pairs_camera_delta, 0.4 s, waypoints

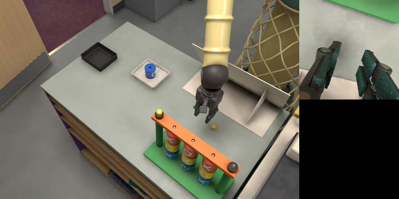R 213 52 1034, 4 57 82, -75 -53 40, 38. Camera 1045, -3 -57 -82

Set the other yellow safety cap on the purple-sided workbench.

position x=-99 y=-42 z=-120 rotation rx=+0.2 ry=+0.1 rz=+0.0
